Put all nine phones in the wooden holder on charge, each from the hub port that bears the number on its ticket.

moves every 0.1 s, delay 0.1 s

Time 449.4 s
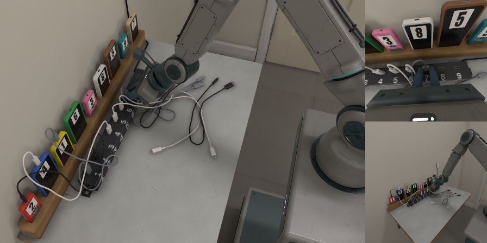C554 R460708427434572522530499595015e541588413

hold
hold
hold
hold
R501499500
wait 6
Re502500502
R500499500500500500514
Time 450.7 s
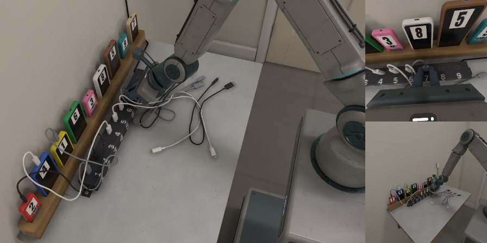C554 R460708427434572522531499595015e540588412

R500500500500500500510
hold
R500500500
hold
hold
hold
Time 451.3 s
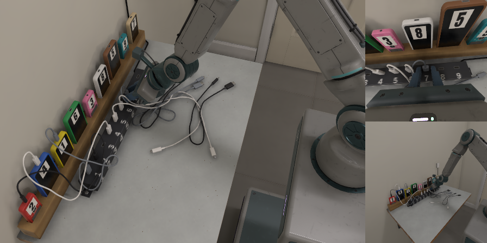C554 R460707427434572522531499595025e541588413

R508497498500500500505
R516492496500500500504
R522485494
R524480493
R525475494
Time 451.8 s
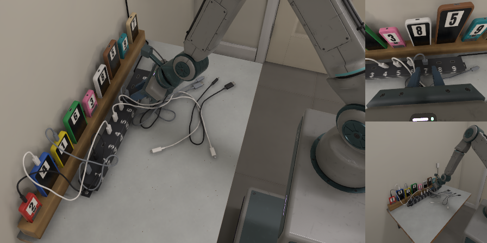C554 R468703425434572522531499595029e545584412

R524472495
R521474495
R517478496
R511484498
R507489499
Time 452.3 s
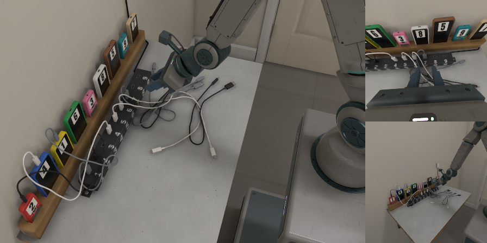C554 R479690422434572522531499595029e558571406

R503494500
hold
hold
hold
R503501501501498497500
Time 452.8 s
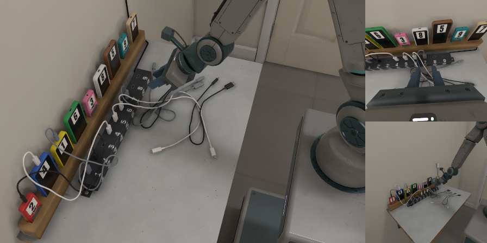C554 R480687422434572522531499595029e561568404

R505502503501497493500
R507502505502496489500
R510502507502494486500
R511502508502494485500
R512503508502494485500
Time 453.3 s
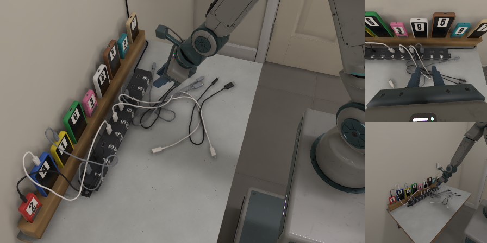C554 R484689425447582519522492597029e560567400

R511503507502493485500
R511502508502494485500
R511502508502494485500
R511502507502494485504
R512502508502494485500
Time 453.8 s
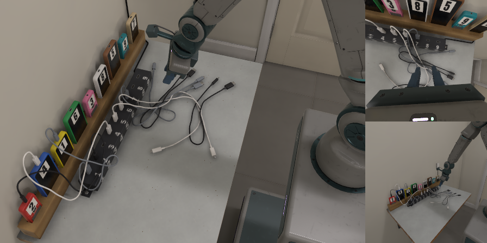C554 R490690429469594517507484599029e556565394

R513502509502493485497
R513502509502493484500
R512501509503494484500
R512500508503494485500
R512500508502494485500
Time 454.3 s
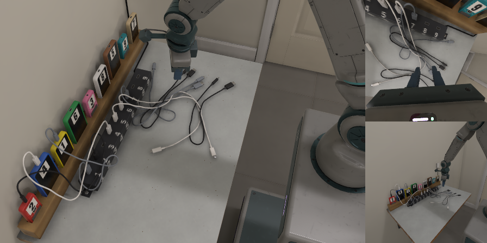C554 R496691433495598519489480597030e549568391

R512501509502494485500
R510503508502494485500
R510505506502494485500
R510507506502493485500
R510509507503493485500
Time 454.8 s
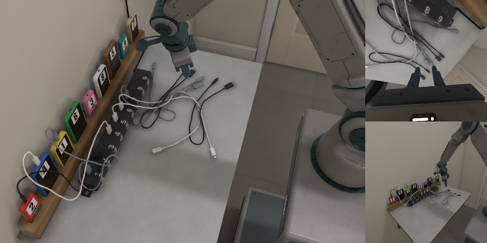C554 R502692437520595523473483595030e542572390

R508509507503494485500
R508508507502494485500
R509507507502494485500
R509507507502493485500
R508508505502493485500
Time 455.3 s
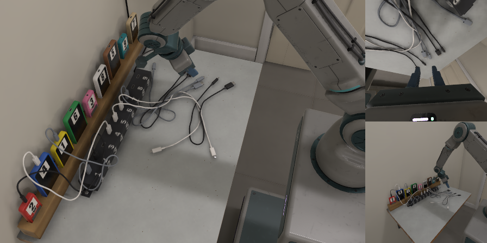C554 R507697441542585531457489590030e532580391

R508508506502494485500
R508509506502494486500
R506513504502495489500
R504516502502497493500
R502515502501499496500
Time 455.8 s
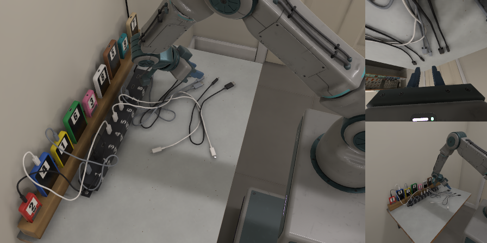C554 R511702444558572539446498584030e523591390

R502511502
R501507500
hold
hold
hold
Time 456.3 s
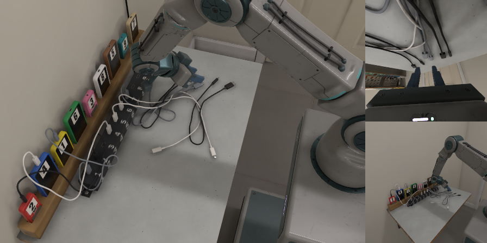C554 R511707444559570539446499584030e520595391

R500502500500500500503
R500504500500501500495
R500508500500502500500
R500511500500503500493
R500512500500503500500
R500511500500503500500
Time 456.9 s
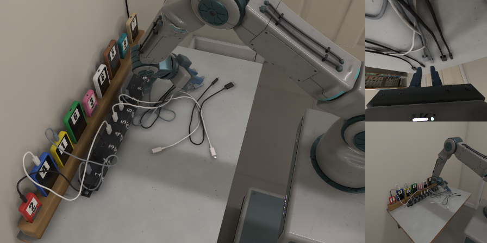C554 R511710444561570538448499585022e518598392

R500511499
R501510499
R503506496
R504502494
R503500495
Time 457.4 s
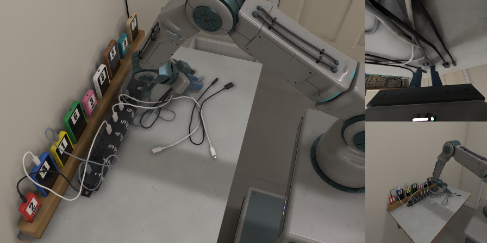C554 R512715443562570536450499587022e516602393

R502500496
hold
hold
hold
hold
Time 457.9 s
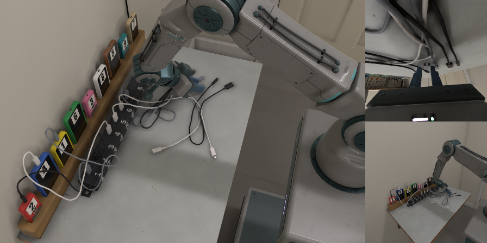C554 R513715442562570536450499587022e516601392

R500501501500503500503
R500502501499506500500
R500501501499504500496
hold
hold
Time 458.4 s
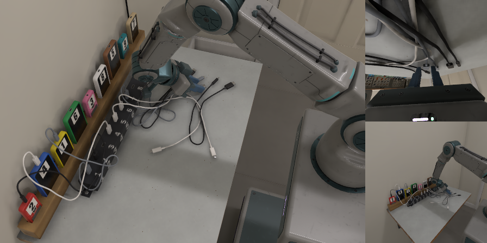C554 R513716442563570532455500589022e516602394

hold
R500500500
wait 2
R500502500500500500503
R500503500
R500503500500500500495
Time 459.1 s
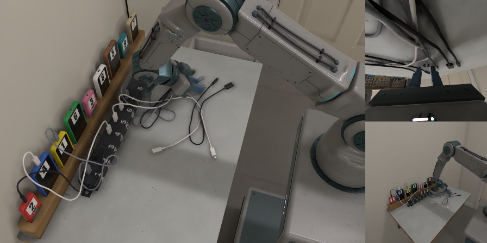C554 R513716442563570532455500589024e516603394

hold
hold
hold
hold
R500500500500500500481
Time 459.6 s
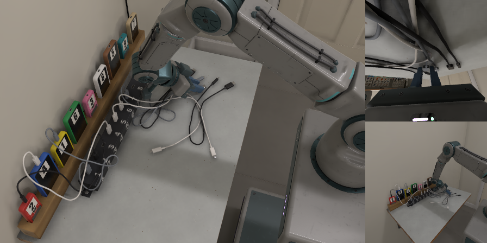C554 R512717442563570532455500589018e516603394

hold
hold
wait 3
R499492500500501502500
R498482501500502504500
R496475501500503507500
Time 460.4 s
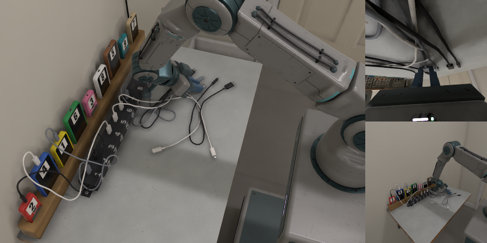C554 R512716442563571532455499589015e517602393

R493474500499504510500
R491481499499505512500
R489490500499506514500
R488495500498506515500
R488495500498506516500
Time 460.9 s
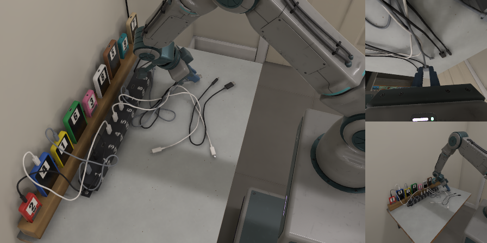C554 R508705442550582527463492593015e525590394

R488495500499506517500
R488495500499506517500
R487495500499506516500
R487496501498506516500
R487496500498506516500
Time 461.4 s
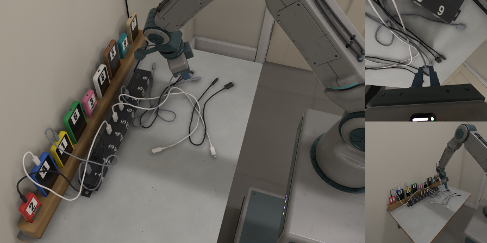C554 R502702442526594520478485596015e534581396

R487495500499507516500
R487495500499507516500
R487494500499506516500
R487495500498506516500
R485495500498506516500
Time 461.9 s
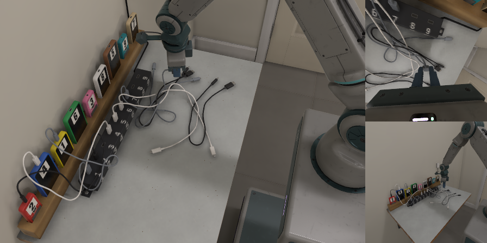C554 R495700442499599517495483598015e543576399

R483497499499506517500
R481498499499506517500
R481499500499506516500
R480500500499506516500
R480500499498506516500
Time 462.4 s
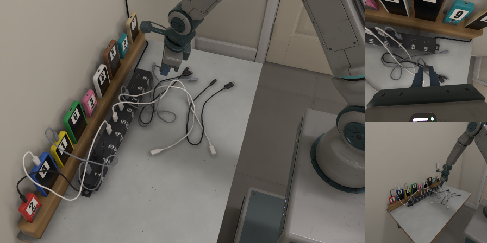C554 R485698442471594516511486598015e550575404

R481499500498506516500
R481499501499506516500
R481500500499506516500
R480501499499505515500
R479502497499505513500
